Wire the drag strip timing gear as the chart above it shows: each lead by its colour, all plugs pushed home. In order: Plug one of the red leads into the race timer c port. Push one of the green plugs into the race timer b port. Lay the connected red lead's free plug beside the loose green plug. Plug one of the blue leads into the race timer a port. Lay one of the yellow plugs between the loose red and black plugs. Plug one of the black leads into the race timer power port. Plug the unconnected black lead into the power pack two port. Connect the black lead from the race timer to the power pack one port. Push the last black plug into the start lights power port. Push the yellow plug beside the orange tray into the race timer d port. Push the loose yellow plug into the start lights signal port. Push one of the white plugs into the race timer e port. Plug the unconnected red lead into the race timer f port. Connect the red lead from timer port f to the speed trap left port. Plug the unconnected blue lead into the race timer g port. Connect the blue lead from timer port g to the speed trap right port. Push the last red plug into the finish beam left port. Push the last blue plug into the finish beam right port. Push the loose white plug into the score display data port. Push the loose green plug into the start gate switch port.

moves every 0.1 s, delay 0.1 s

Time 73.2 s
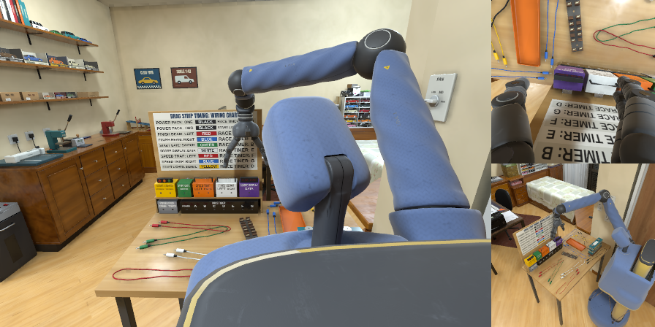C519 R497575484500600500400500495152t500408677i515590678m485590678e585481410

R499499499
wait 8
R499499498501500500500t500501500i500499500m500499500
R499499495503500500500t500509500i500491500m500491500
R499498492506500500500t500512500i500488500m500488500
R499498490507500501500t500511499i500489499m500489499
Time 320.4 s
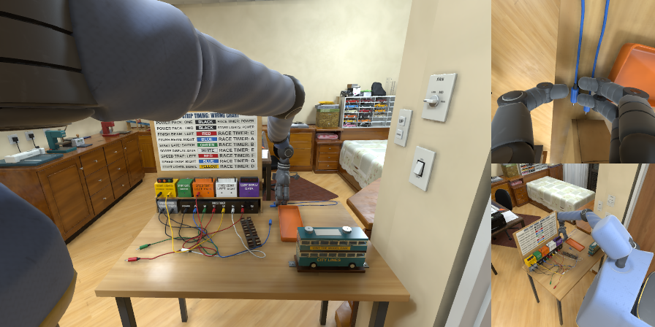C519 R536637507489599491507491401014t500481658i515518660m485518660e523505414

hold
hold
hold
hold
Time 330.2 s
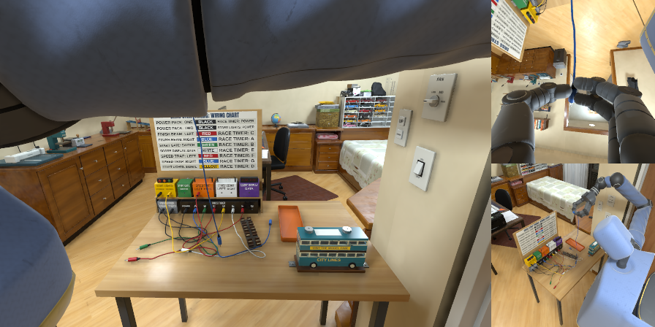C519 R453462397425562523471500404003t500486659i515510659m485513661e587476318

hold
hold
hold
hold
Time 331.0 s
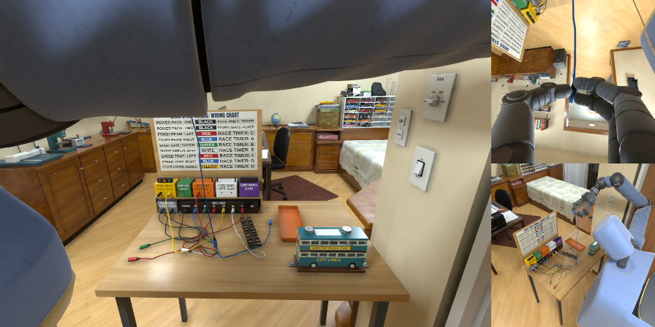C519 R453462397425562523471500404003t500486659i515510659m485513661e587476318

hold
hold
hold
hold
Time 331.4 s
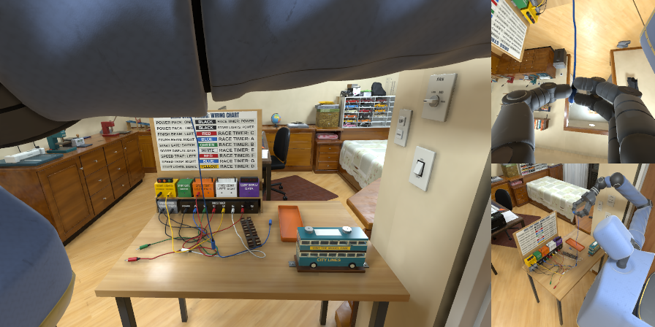C519 R453462397425562523471500404003t500486659i515510659m485513661e587476318

hold
hold
hold
hold
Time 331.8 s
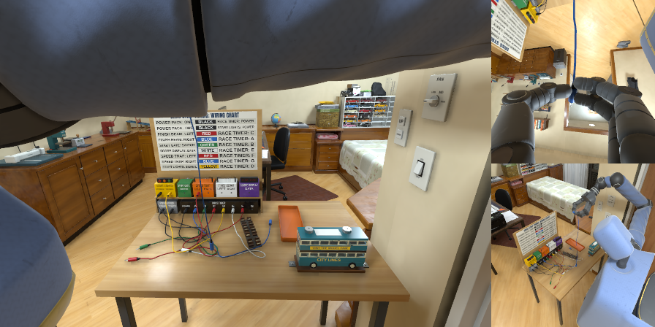C519 R453462397425562523471500404003t500486659i515510659m485513661e587476318

hold
hold
hold
hold
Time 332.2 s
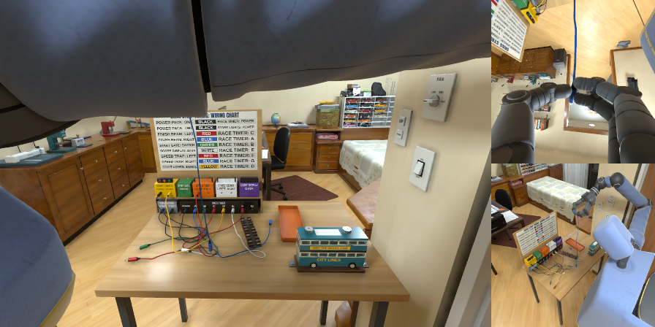C519 R453462397425562523471500404003t500486659i515510659m485513661e587476318

hold
hold
hold
hold
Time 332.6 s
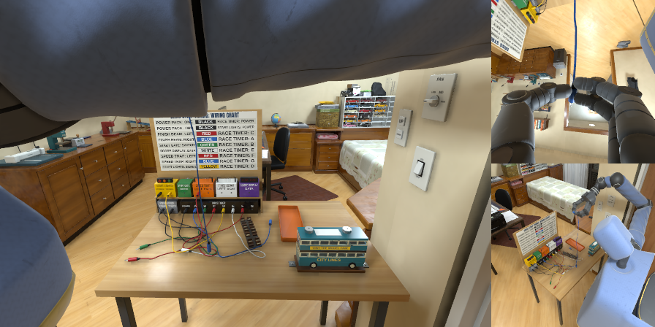C519 R453462397425562523471500404003t500486659i515510659m485513661e587476318

hold
hold
hold
hold
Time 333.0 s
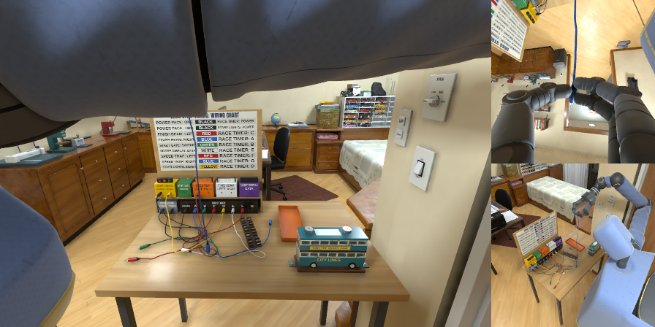C519 R453462397425562523471500404003t500486659i515510659m485513661e587476318

hold
hold
hold
hold
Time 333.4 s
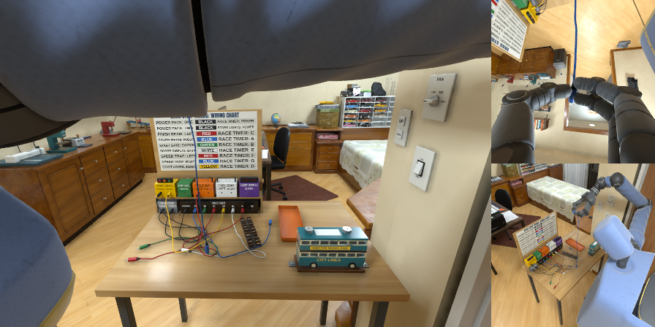C519 R453462397425562523471500404003t500486659i515510659m485513661e587476318

hold
hold
hold
hold
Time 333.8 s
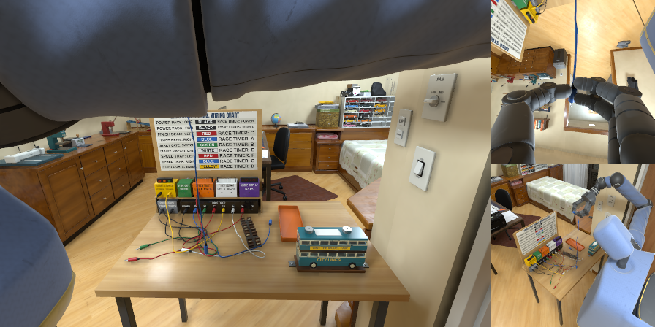C519 R453462397425562523471500404003t500486659i515510659m485513661e587476318

hold
hold
hold
hold
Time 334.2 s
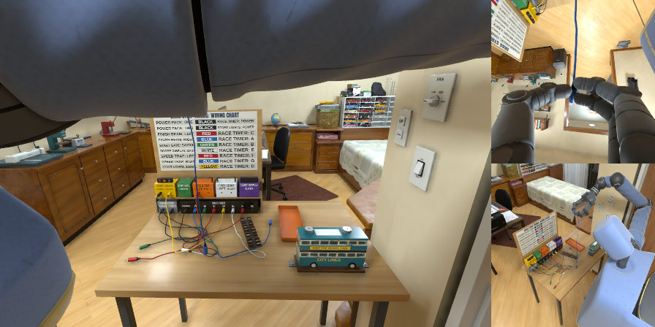C519 R453462397425562523471500404003t500486659i515510659m485513661e587476318

hold
hold
hold
hold
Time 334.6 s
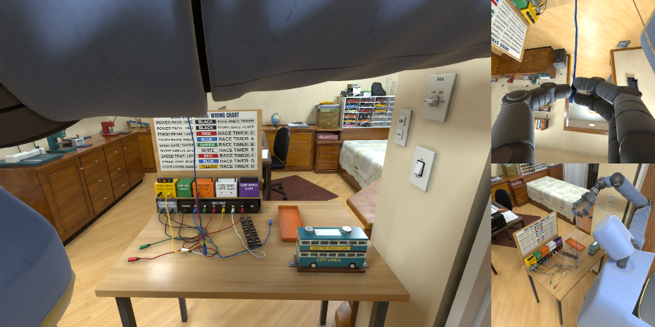C519 R453462397425562523471500404003t500486659i515510659m485513661e587476318

hold
hold
hold
hold
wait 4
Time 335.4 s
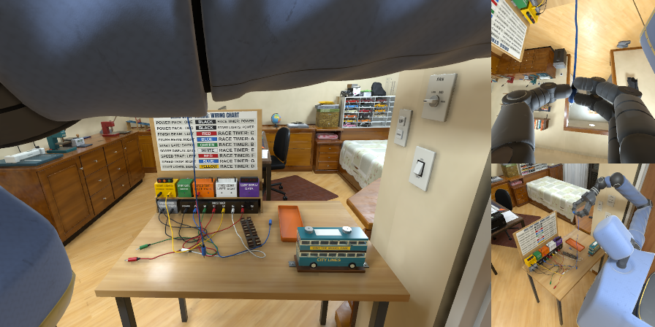C519 R453462397425562523471500404003t500486659i515510659m485513661e587476318

hold
hold
R498507501501498500500
R498516503501495500500
R499521503500496499500
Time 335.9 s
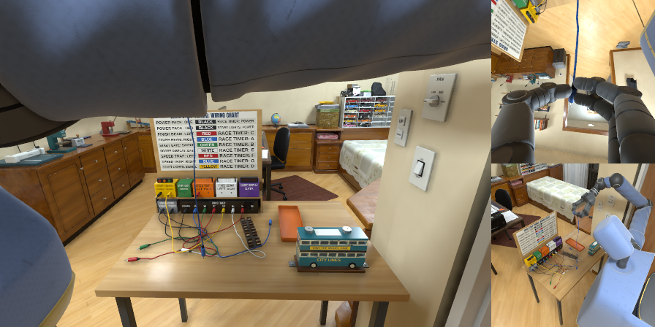C519 R453464397424561522473501404003t500486659i515510659m485513661e587476318

R499522501
R499523499500500499500
R501524497500500499500
R505528496499502498500
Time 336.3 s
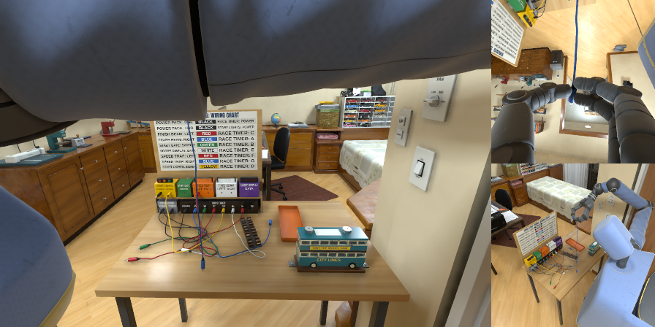C519 R453474398424562519475500403002t500486659i515510659m485513661e587479316

R510533495499503496500
R515538493499505495500
R519540494499506495500
R523541495499507495500e502519468
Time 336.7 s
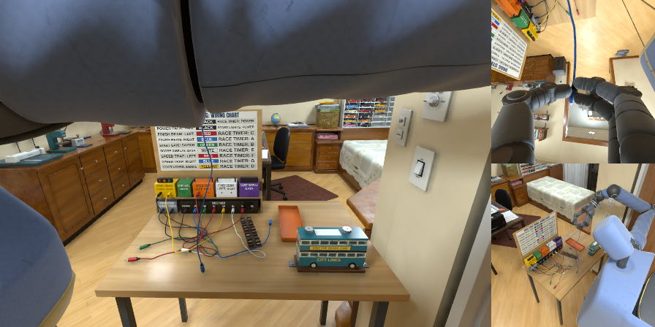C519 R459490397428566522470500405002t500486659i515510659m485513661e589484307

R527541499498508494500e502518471
R535546505498511493500
R540547510497513493500
R542543513497514493500
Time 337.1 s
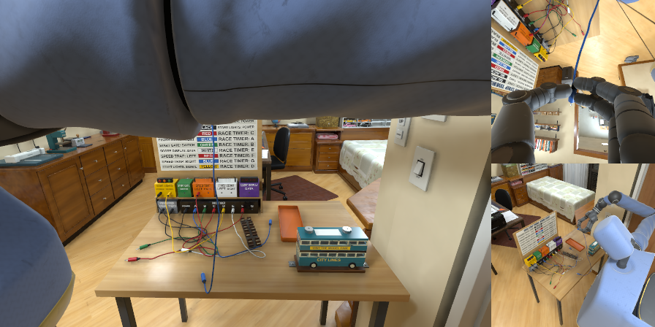C519 R472509398437572529458500409002t500486659i515510659m485513661e589491295

R542542515496515492500
R539543517496515492500
R535546521495516492500e499502495
R529548524494516493500e501499506
